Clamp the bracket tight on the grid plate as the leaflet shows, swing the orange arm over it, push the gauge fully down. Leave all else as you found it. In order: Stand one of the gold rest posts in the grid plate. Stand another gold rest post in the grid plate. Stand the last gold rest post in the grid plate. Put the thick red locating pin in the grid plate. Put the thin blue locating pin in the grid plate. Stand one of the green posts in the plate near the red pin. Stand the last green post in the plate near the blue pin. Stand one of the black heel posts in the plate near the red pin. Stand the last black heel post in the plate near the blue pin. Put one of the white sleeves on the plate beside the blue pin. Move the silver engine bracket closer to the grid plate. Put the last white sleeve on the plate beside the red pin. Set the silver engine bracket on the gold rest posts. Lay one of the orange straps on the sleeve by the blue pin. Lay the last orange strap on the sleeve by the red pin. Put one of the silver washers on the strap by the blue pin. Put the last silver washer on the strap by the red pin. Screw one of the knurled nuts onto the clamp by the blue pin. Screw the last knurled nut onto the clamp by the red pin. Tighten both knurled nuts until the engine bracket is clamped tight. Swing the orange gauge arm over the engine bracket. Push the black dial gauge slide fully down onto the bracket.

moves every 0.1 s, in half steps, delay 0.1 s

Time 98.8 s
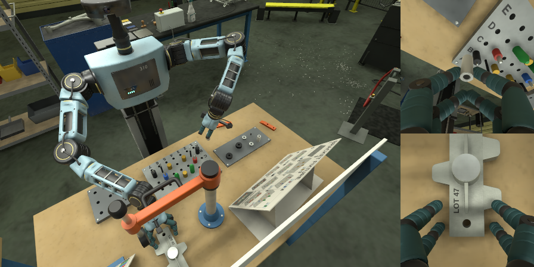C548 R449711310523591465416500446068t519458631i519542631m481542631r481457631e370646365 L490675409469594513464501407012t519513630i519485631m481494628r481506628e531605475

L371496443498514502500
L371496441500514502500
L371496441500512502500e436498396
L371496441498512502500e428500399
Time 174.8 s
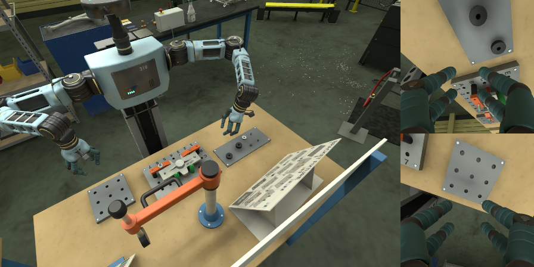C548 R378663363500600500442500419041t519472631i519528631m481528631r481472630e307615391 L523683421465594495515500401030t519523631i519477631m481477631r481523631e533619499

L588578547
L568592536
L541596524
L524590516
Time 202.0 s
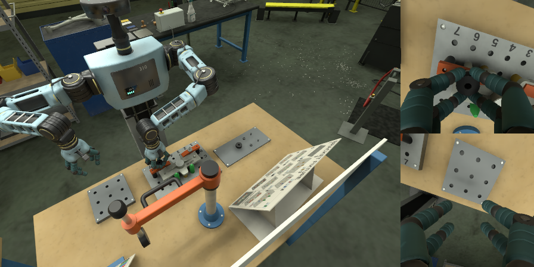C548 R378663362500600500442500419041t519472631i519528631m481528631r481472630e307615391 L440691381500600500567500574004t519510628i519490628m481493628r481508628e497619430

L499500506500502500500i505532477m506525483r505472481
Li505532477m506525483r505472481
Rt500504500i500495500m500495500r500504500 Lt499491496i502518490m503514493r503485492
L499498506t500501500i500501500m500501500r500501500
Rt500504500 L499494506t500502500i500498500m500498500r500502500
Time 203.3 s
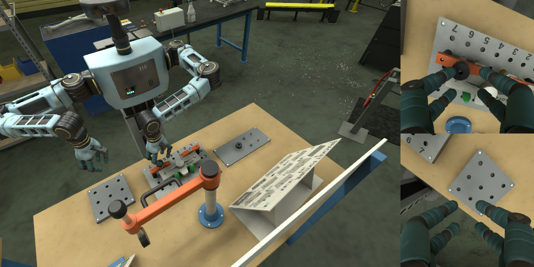C548 R388666365500600500478500403025t519479631i519520631m481520631r481480630e313617382 L445682383500600500558500581031t518524631i519476631m481476631r481524631e501614432

R583516530500412500500 L592502537502416500500
R583516530500410498500 L597506542502412500500
R583516528500410498500 L601506543502412500500
R583516528500410498500 L601506543500410500500
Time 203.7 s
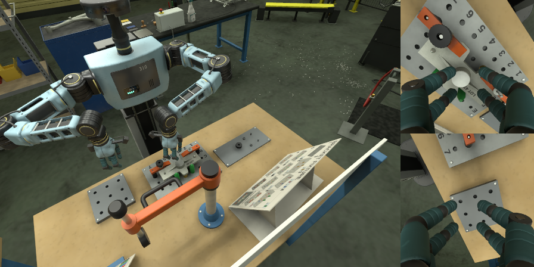C548 R402668370499600500529500404028t519478631i519522631m481522631r481479631e325620372 L460683389500600500514500599030t519523631i519477631m481477631r481523631e512612441

R583518528500412500500 L601506541500410500500
R583518528498412498500 L601506541500410500500
R583518528498412498500 L601506543502410498500
R583516528500410498500 L601506543502410498500
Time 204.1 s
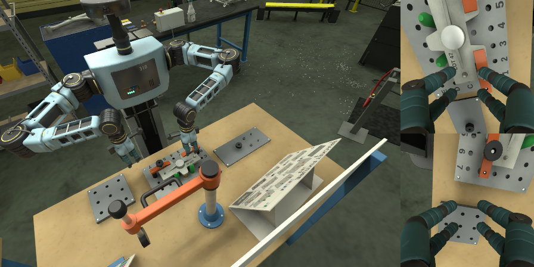C548 R416672374500600500573500432028t519478631i519522631m481522631r481478631e340624364 L477684395499600499462501593030t519523631i519477631m481477631r481523631e522612453

R581516528500410500500 L601506543502410498500e536496576
R577516527500410500500 L599504540500412500500
R569514524498410498500 L599504540500412500500
R561520523500420498500 L599504540500412500500
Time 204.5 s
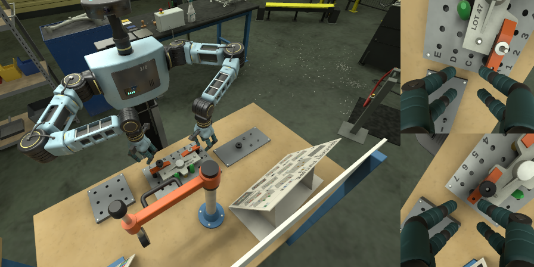C548 R430675378499600500598501479028t519478631i519522631m481522631r481478631e355627360 L495685402500600500421500561030t519523631i519477631m481477631r481523631e529612466

R554530520500438498500 L599506540500410498500
R542546516500462498500 L599506540502410498500
R525560510498480498500 L599506540502410498500
R512564504 L590506537500412500500e507500553
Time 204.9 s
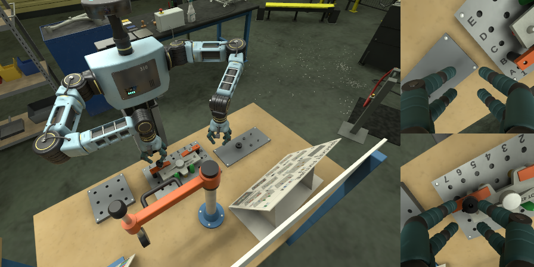C548 R439680381499600500599501513028t519478631i519522631m481522631r481478631e366630360 L512686408499600500401500512030t519523631i519477631m481477631r481523631e532613479

R502558502 L574506531500412498500
R498542502 L557506524500412498500
L550510521500414498500
L551522521500430498500
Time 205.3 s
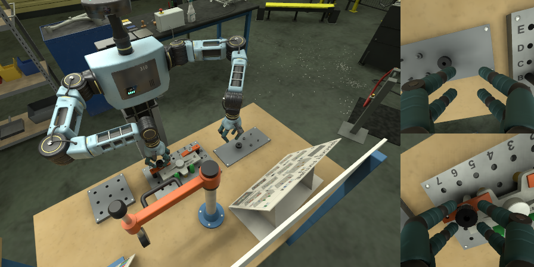C548 R440689381500600500599500515028t519478631i519522631m481522631r481478631e367633361 L524687413500600500406499467030t519523631i519477631m481477631r481523631e533614487

L559544525500458500500
L559562525
L546572519
L527568512500498498500
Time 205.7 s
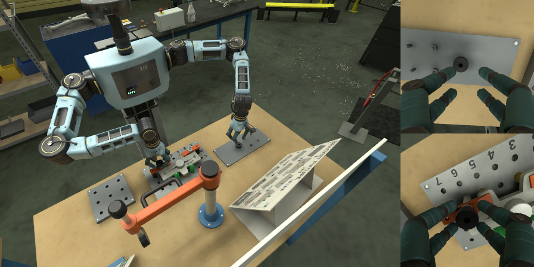C548 R440690381500600500599500515028t519478631i519522631m481522631r481478631e367634361 L533693417499600500420499440030t519523631i519477631m481477631r481523631e533616490

L511558508
L501540504
L498522502
hold
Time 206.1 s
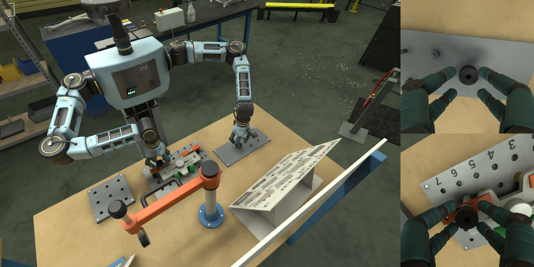C548 R440690381500600500599500515028t519478631i519522631m481522631r481478631e367634361 L537704418500600500421500439030t519523631i519477631m481477631r481523631e533620489

hold
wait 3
R496500499 L496496499
R494500499 L494496499
hold
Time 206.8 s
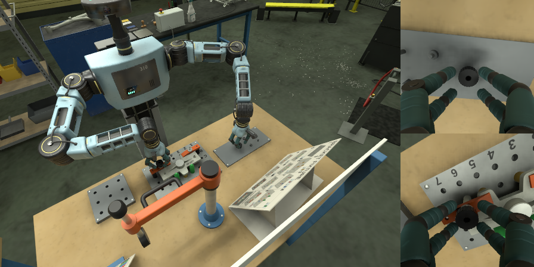C548 R440690381500600499599500515028t519478631i519522631m481522631r481478631e366634361 L537705418500600500421500439030t519523631i519477631m481477631r481523631e533620489

hold
hold
hold
L498514500
L498526500
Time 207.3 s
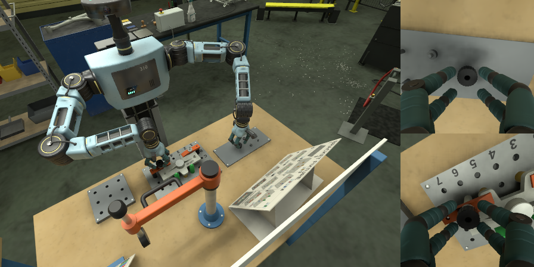C548 R440690381500600500599500515028t519478631i519522631m481522631r481478631e366634361 L537705418500600500421500439030t519523631i519477631m481477631r481523631e533620489

L498530500
L498522500
L498512502
L498504502
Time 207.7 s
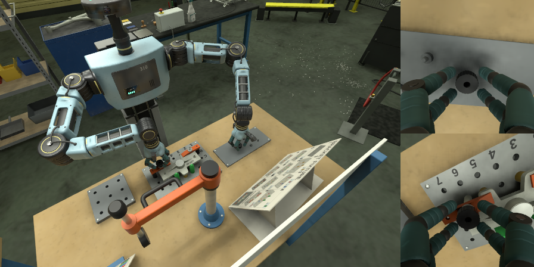C548 R440690381500600500599500515028t519478631i519522631m481522631r481478631e366634361 L537710418500600500421500439030t519523631i519477631m481477631r481523631e533622487

hold
hold
R498500500500502500500t500506500i500494500m500494500r500505500 Lt500494500i500506500m500506500r500494500
R498500500500510500500t500505500i500495500m500495500r500504500 Lt500496499i500505499m500505499r500495499
R498500500500548500500t500508497i500487496m500487496r500512496 Lt500487496i500519493m500520493r500481493
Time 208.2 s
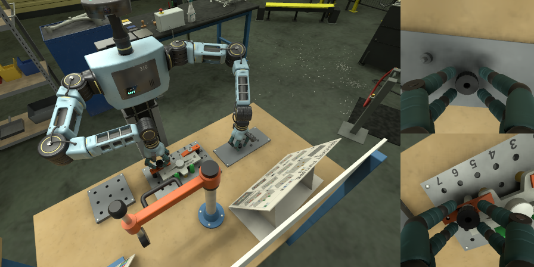C548 R440690381500600499599500514027t519479631i519522631m481521631r481479631e366634361 L537710418500600500421500439029t519522631i519477631m481477631r481523631e533622487

R498498502500590500500t500504500i500496500m500496500r500503500 Lt500495500i500505500m500505500r500495500
R498498502500622500500t500504501i500496501m500496501r500503501 Lm500503501
R496500501500636500500t500499501i500500501m500499500r500499501 Lt500498500i500505499m500505499r500494499
R496500501500642498500t500511495i500482492m500480491r500518493 Lt500486493i500524488m500524488r500476488
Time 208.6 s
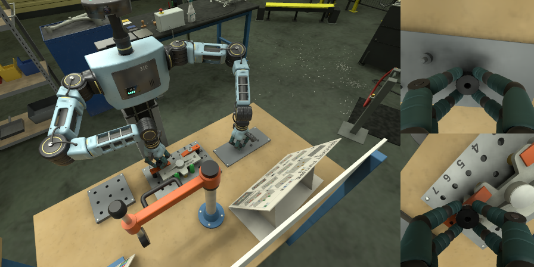C548 R440690381500600500596500473013t519485631i519515630m481516631r481485630e366635361 L537710418500600500421500439013t519515630i519485630m481486630r481515630e533622487

R498500500500642498500t500521487i500468479m500466478r500532480 Lt500478488i500534478m500534478r500466478
R496500499500644500500t500525484i500462472m500461472r500537473 Lt500480489i500531480m500530480r500469480
R496498501500642500500t500522487m500465474r500534475 Li500531480m500525483r500474483
R495496503500644500500t499522487i500463472m500466475r500535474 Lm500517490r500480488
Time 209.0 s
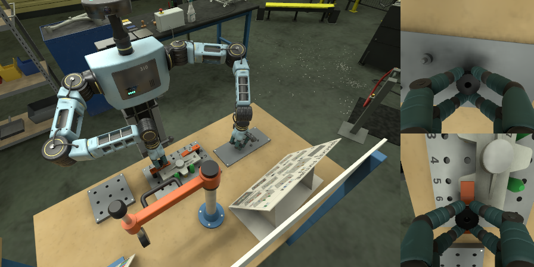C548 R440691381500600500546500411003t520491628i519510629m481509628r481490628e366638362 L537710418500600500421500439008t521513629i519488629m481497626r481505626e533622487

R495496503500642500500t498521488i500464473m500467476r500535475 L496492501t498481489r500480487
R495496503500642500500 L496472501t498480489i500532478m500517489e500488498
R497496504498642500500 L496444501e503474508
R497496504498644500500 L490412501i500533477r500479486
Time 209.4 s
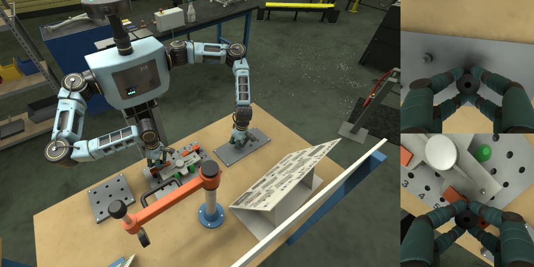C548 R440691381500600500465500406002t521492627i519510629m481508628r481491628e366641363 L537709418500600500421500439008t521512628i519488629m481498626r481505626e533621487

R498496502498644500500t498521488m500466474r500535474 L480392499
R498496502500644500500 L465386493500496500500
R498496502500642500500 L451392489500488500500
R498496502500642500500 L449420489502464500500t497480489i501534476m501517489r501479487
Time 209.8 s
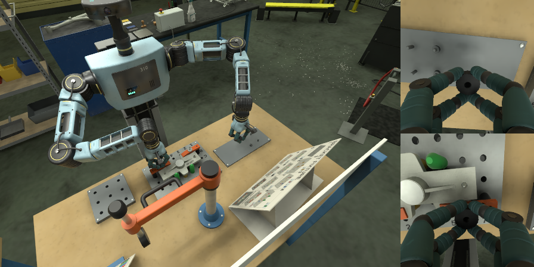C548 R440691381499600500411500454001t521492627i519510629m481507628r481491628e366646365 L535696417500600499421500439008t521512628i519488629m481498626r481505626e533616491

R498496500498642500500m500467475e501502504 L455448490502438500500
R498496500498644500500t497520488i500465474m500468476r500534475 L459470492502420502500i501534476m501516490r501479487
R496496499498644500500e500498502 L459482492500412502500
R496496499500644500500e500494498 L453488491500410500500i501534476m501516490r501480488
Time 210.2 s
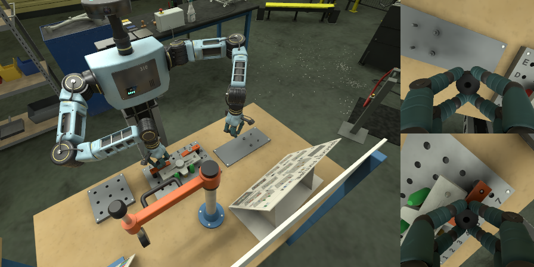C548 R440691381500600500410500544001t521493627i519510629m481507628r481491628e366648366 L527682415500600500442500418008t520512629i519488629m481498626r481505626e533612490

R496496499500642500500i500466475m500469476r500533476 L447492488500410500500
R496496499500642500500e500496498 L441494488500410500500
R496494499500642500500e502498498 L435494487500410500500i501534475m501516490r501481488
R494494499500644500500 L431494486500410500500i501534475m501515490r501481488
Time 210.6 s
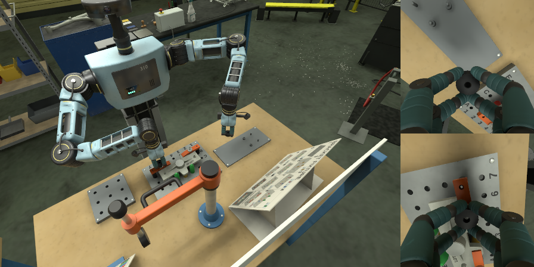C548 R440691381500600500473500596001t521492627i519510629m481507628r481491628e366648366 L519681413500600500491500400008t520512629i519488629m481498626r481504626e533612488

R494494499500644500500 L429496486500410500500i501534475m501515490r501481488
R494494499500644500500 L429496486500408502500i501534475m501515491r501481489
R494494501500634500500 L429496486500408502500i501534475m502515491r502481489
R494494501500596500500 L430496484500408502500i501534475m502515491r502481489e491492452
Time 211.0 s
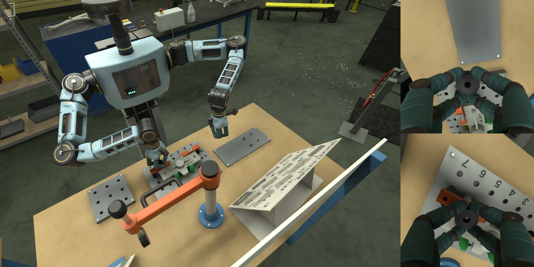C548 R440691381500600500553500585001t521493627i519510629m481507628r481491628e366650367 L508681411501600500542500409008t520512629i519487629m481498626r481504626e533611482

R494494501500552500500 L430496484500410500500i501534475m502515491r502482489
L429494486500410500500i501534475m502515491r502482489
L429496488500410500500i502534475m502514492r502482489
L429496486500410500500i502534475m502514492r502483490
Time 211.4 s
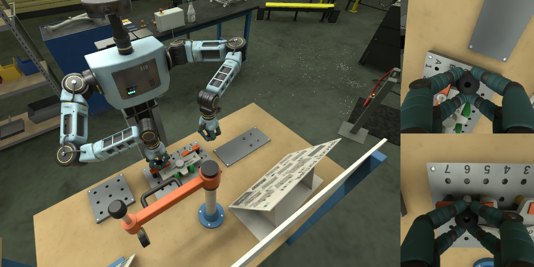C548 R440691381500600500583500555002t521493627i519510629m481507628r481491628e366652369 L498681408500600500579500438008t520512629i519487629m481497626r481504627e531610474

L429496486500410500500i502534475m502514492r502483490
L431496486500410502500i502534475m502514492r502483490e481492451
L435496489500410502500i502534475m502514492r502483490
L449496491498414500500i502534474m502513492r502483489
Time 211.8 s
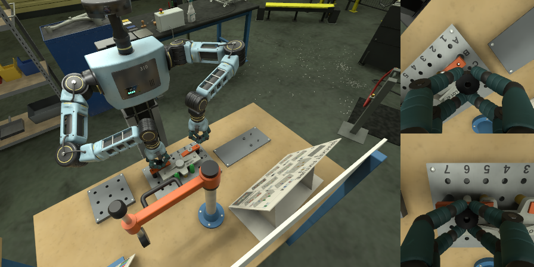C548 R440691381500600500584500554001t521493627i519510629m481507628r481491628e366652369 L485680405500600500600500493008t520512629i519487629m481497626r481504627e528609466

L461498492498420500500i502534474m502513492r502483489
L465508493500440500500i502534474m502513492r502483490
L460518494500462502500t497480488i502535474m502514492r502483490
L466528495i502535473m502514492r502482489
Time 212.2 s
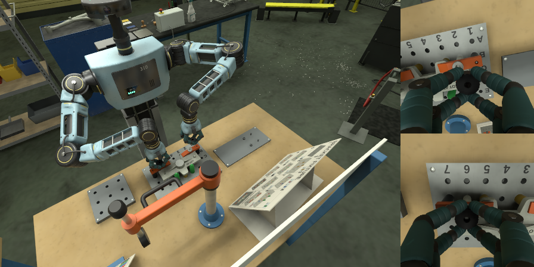C548 R440691381500600500584500554001t521493627i519510629m481507628r481491628e366652369 L479680403501600500594500535008t520512629i519487629m481497626r481504627e526608460

L476532499t497479488i502535473m502514492r502482489
L488524500500498500500i502536472m503515491r502481488
Lt498477487i502537471m503516491r502480488
Lt498477486i502537470m503516490r502480487
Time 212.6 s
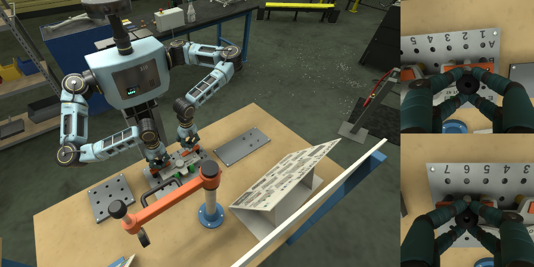C548 R440691381500600500584500554001t521493627i519510629m481507628r481491628e366652369 L474686402500600500589500546009t520513628i519488629m481497626r481504627e524611456

Rt498519489i500466476m500469477r500533477 Li502537470m503516490r503480487
Li502537470m503516490r503480487
Li502537470m503516490r503480487
Li502537469m503517490r503480487
Li502538469m503517490r503480487
Rm500469478r500532478 L495498503i502538469m503517490r503480487
Li502538469m503516490r503479487
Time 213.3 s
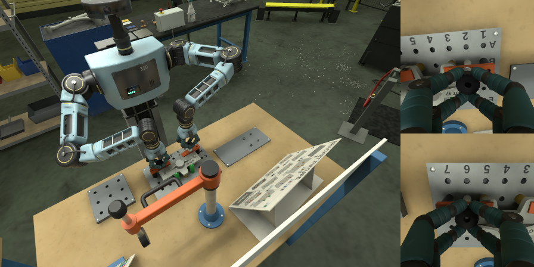C548 R440691381500600500584500554002t521493627i519510629m481507628r481491628e366652369 L474686402500600500589500546008t520512628i519488629m481497627r481504627e524611456

Rt497518490i500467477m500470478r500531478 Li502538469m503516490r503479487
Li502538469m503516490r503480487
Li502538468m503516490r503480487
Rt497517490i500467478m500470479r500531479 Li502538468m503516490r503480487
Ri500468478m500471479 Li502538468m503516490r503480487
Ri500468479m500471480r500530480 L498500502i502538468m503516491r503480487
L498502500498500500500i502538468m503516491r503480487
L498504498i502538468m503516491r503480487
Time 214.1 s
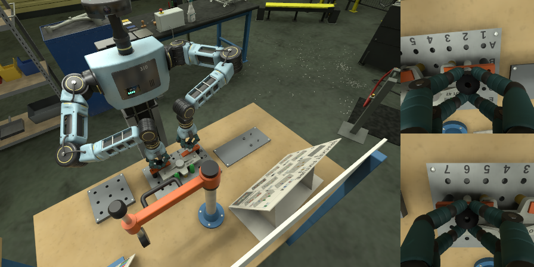C548 R440691381500600500584500554002t521493628i519510629m481508629r481491629e366652369 L474686403500600500589500546008t520512628i519488629m481497627r481504627e524611456

L498506500i502538468m503516491r503480487
L498510500i502538468m503515491r503480487
L498512502i502538468m503515491r503480488
L498512502i503538468m504515491r503480488
